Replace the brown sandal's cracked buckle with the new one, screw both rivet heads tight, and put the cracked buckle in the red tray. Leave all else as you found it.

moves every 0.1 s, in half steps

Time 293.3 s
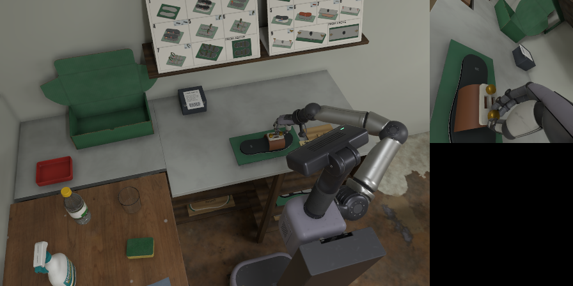C553 R578795485501600500416501555010t511528604i520551605m505552605r492535548e656729434

R496498497501614502500
R499498498501618502500t504511497i499496499r500501499
R500498500500624500500
R498498501502630499500e316456435
R498500501502636499500
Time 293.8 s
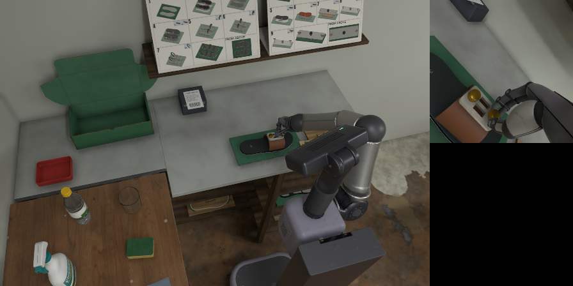C553 R578795485500600499490501599010t512529604i520552605m505552605r492536547e620705417

R496500502504640498500t503509497m500496499e368514485
R496500502502640499500t502508497m500497499
R496500500502640499500e421542539
R496500497500638500500m500498499e444550559
R496502497500638500500t503510497m500497499e461558575
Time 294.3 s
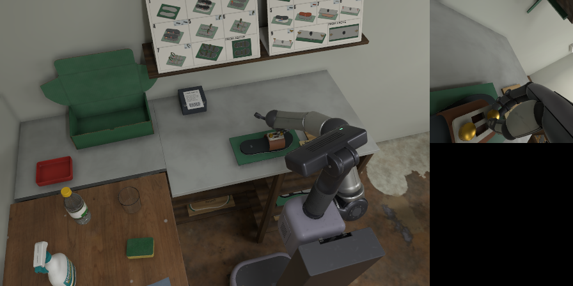C553 R578795486500600501581500559011t512528604i520551605m505552605r492536546e598710420

R497502499500638500500t503511497i499494498e472564579
R497500499500628500500
R499500498500610500500
R499500498500572500500
R499500498498536501500
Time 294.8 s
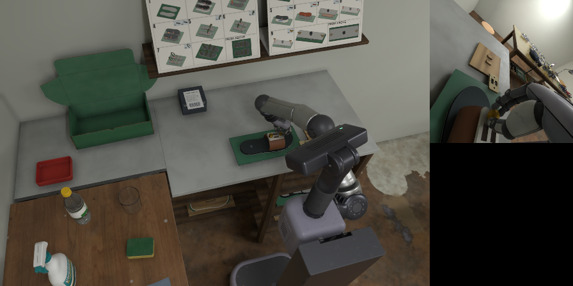C553 R578795486500600501597500476010t512529604i521551605m505552605r492536546e592722433

hold
hold
hold
Rt502508498i498495499m500497499
Rt501503499i499498499m500499499
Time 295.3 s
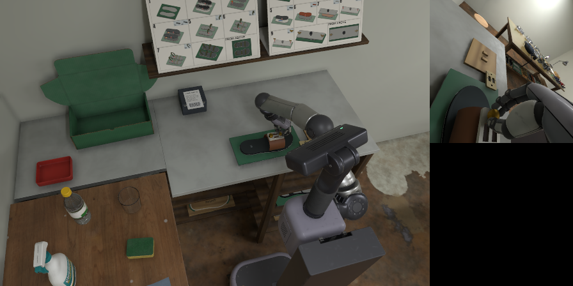C553 R578795486500600500596500471011t513528604i520552606m505552605r492536546e592723433

R499498498500498500500t500499500i500501500m500501500
R499498498500490500500t500498500i501502500m500502500
R499498498500464500500t500497500i500503500m500504500e508482485
R498498496502432499500t500496500i500504500m500504500
R500496496502400499500t500497500e528450457
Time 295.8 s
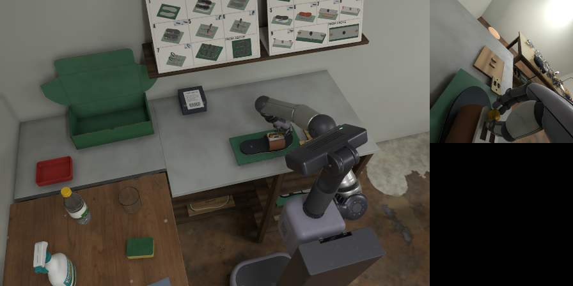C553 R578795486500600500600500496019t512524604i521556605m505556605r492536546e593721431

R500496496502378499500t500497500m500501500r500499503
R500496496499366498500r500499504
R501496497499362498500r500499504e573444455
R498496496499360498500i499500500r500499505
R498496496500360500500r500499505e606464476
